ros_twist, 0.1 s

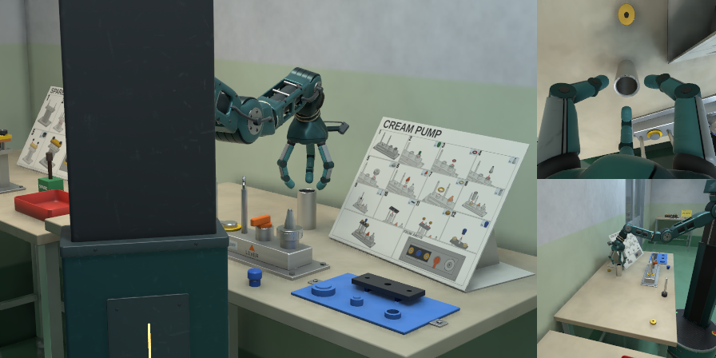R 543 -421 963, 0 0 -100, -92 39 0, 60, tips 0 -38 152, 33 19 152, -33 19 152. Base. Camera -1322 74 1397, 95 -21 -22, -21 -98 0

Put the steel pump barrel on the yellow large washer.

twist: {linear: {x: -0.002, y: 0.002, z: -0.095}, angular: {x: 0.00, y: 0.00, z: 0.00}}
gripper: {position: 0.060}
thumb: {thumb_x: 0.000, thumb_y: 0.000, thumb_z: 0.000}
index: {index_x: 0.000, index_y: 0.000, index_z: 0.000}
middle: {middle_x: 0.000, middle_y: 0.000, middle_z: 0.000}
cmd_vel: {linear: {x: 0.000, y: 0.000}, angular: {z: 0.00}}
